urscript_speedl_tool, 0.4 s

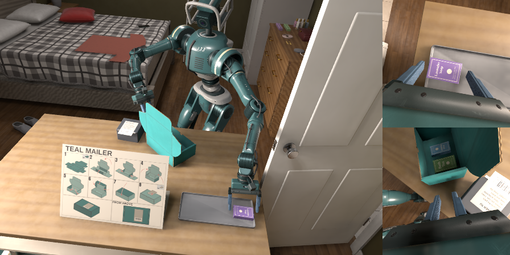R -179 849 1197, 35 85 -40, -75 0 -66, 28. L 283 929 661, 4 89 -44, -99 10 12, 102. Base. Camera 973, 4 61 79, 100 -7 0

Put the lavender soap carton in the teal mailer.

speedl(in_tool([0.000, 0.000, 0.000, 0.00, 0.00, 0.00]), a=5) # right
rq_move(189) # right
speedl(in_tool([-0.017, 0.003, 0.035, 0.00, 0.00, 0.00]), a=5) # left
rq_move(18) # left
set_base([0.000, 0.000, 0.000])
